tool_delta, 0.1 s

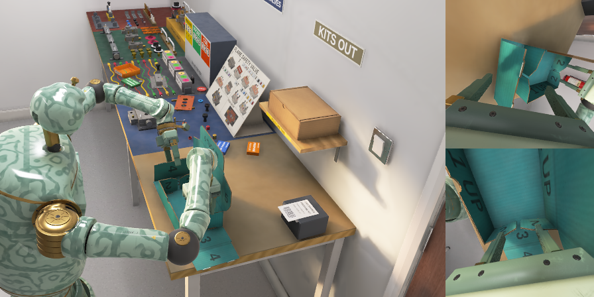R -29 977 1077, 1 100 0, 92 0 39, 63. L -141 975 1337, 26 76 -60, 30 -65 -70, 110. Base. Camera 1907, 2 56 83, 100 -4 0

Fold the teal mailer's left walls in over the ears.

R501499511501500500501 L501489526492501500500 B500500500
